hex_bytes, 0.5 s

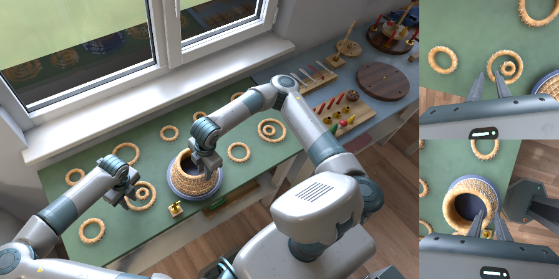R 21 999 511, 1 100 -2, 60 -2 -80, 31. L -251 1075 428, 0 100 0, 54 0 84, 30. Base. Camera 1131, 3 83 55, 100 -4 0

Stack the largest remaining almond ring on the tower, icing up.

8BC80B684800800800C27800800800800800800C3B800800800
